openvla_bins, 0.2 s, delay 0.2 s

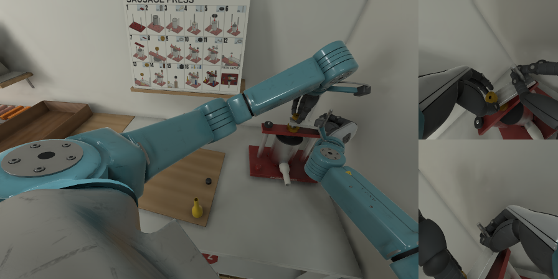R 380 -70 546, 3 -54 84, 99 -9 -9, 0, tips 16 37 123, 21 46 124, 5 46 122. L 296 -80 558, 1 74 67, -20 66 -72, 33, tips 15 -23 125, 24 -71 125, 6 -71 125. Base. Head 47 42. Camera 553, 0 -74 -67

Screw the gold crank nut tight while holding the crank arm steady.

128 128 128 128 128 128 0 128 128 128 128 128 128 128 128 128 129 128 128 128 181 175 23 128 130 126 127 122 128 128 123 127 128 128 128 128 128
